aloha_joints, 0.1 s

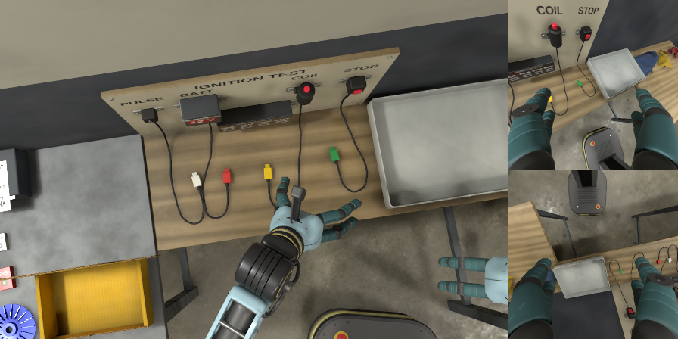R joints 114 4 -87 81 113 -98 -11, 407 64 442, 0 0 -100, 0 100 0, 112, tips 19 -66 131, 19 66 131, -19 66 131, -19 -66 131. L joints 7 75 2 114 -90 63 -78, 513 325 340, 54 -40 -74, -26 -92 30, 112, tips 19 66 131, 19 -66 131, -19 -66 131, -19 66 131. Torso joints 860. Base. Camera 433 425 1317, 13 2 -99, 7 -100 -1
[0.121, 1.314, 0.042, 1.989, -1.576, 1.100, -1.353, 1.00, 0.019, 0.066, 0.131, 0.019, -0.066, 0.131, -0.019, -0.066, 0.131, -0.019, 0.066, 0.131, 1.982, 0.071, -1.514, 1.413, 1.964, -1.712, -0.187, 1.00, 0.019, -0.066, 0.131, 0.019, 0.066, 0.131, -0.019, 0.066, 0.131, -0.019, -0.066, 0.131, 0.860, 0.000, 0.000, 0.000]

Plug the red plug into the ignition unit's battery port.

[-0.171, 0.995, 0.183, 1.852, -1.875, 0.676, -1.582, 1.00, 0.019, 0.066, 0.131, 0.019, -0.066, 0.131, -0.019, -0.066, 0.131, -0.019, 0.066, 0.131, 1.983, 0.071, -1.513, 1.414, 1.965, -1.713, -0.186, 1.00, 0.019, -0.066, 0.131, 0.019, 0.066, 0.131, -0.019, 0.066, 0.131, -0.019, -0.066, 0.131, 0.860, 0.000, 0.000, 0.000]
